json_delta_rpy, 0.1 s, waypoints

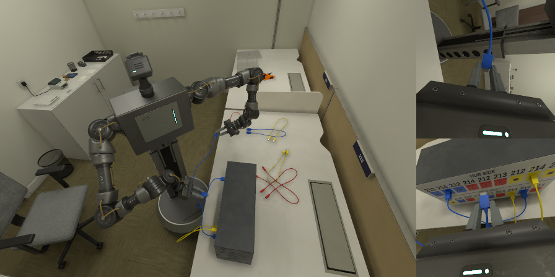R 430 26 205, 44 60 -67, 79 -61 -3, 20. L 67 366 168, -36 -86 -37, -50 -16 85, 20. Base. Camera 924 -139 1127, -63 31 -71, 52 85 -9

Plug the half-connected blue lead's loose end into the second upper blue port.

{"right": {"position": {"x": 5.1, "y": 19.0, "z": -76.4}, "rotation": {"roll": -2.7, "pitch": -0.2, "yaw": -4.5}, "grip": 0.00}, "left": {"position": {"x": 1.3, "y": -0.1, "z": -0.5}, "rotation": {"roll": 0.1, "pitch": 0.2, "yaw": 0.6}, "grip": 0.00}}
